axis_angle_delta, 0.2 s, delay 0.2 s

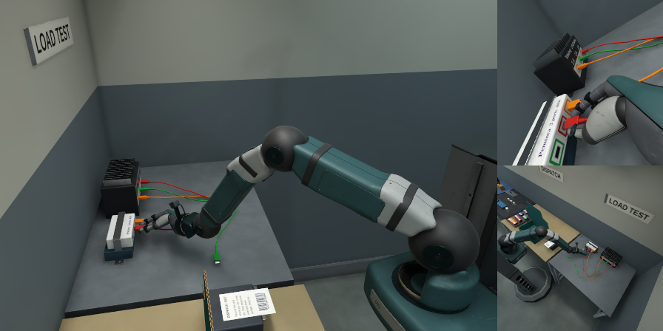R 543 -605 54, 92 -24 -32, -31 -93 -18, 3, tips 13 33 125, 21 59 126, 7 45 63. Base. Camera 580 384 705, -32 -84 -43, -93 36 0

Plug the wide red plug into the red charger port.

position: 0.3 -0.1 0.0; rotation: 0.35 -0.90 -0.24 0.2; gripper: 0.0; thumb: 0.5 3.0 -1.2; index: 0.0 -2.9 -1.4; middle: 0.0 0.1 -0.1
base: 0.0 0.0 0.0
